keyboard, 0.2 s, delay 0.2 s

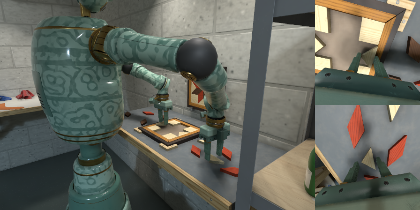R 204 384 674, 0 100 0, 86 0 51, 50. L 25 375 1025, 2 100 -3, -57 3 82, 37. Base. Camera 1275, -1 26 96, 100 2 0

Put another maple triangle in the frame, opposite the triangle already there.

R> f3 L> a1 f1 w2 x3
